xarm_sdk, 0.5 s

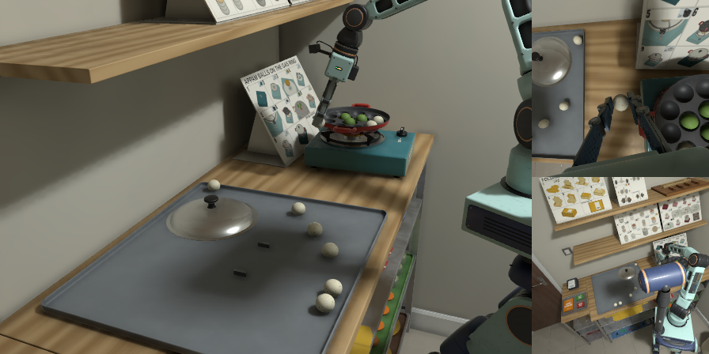R 578 143 187, 24 23 -94, 69 -73 0, 32. Base. Camera -445 1084 595, 74 -55 -39, -60 -80 -2
arm.set_servo_cartesian([578.2, 143.3, 187.0, -179.7, -19.6, 43.3])
arm.set_gripper_position(200)
base.move(0.0, 0.0, 0.0)

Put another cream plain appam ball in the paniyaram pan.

arm.set_servo_cartesian([654.4, 43.3, 196.0, -179.9, -19.8, 30.5])
arm.set_gripper_position(199)
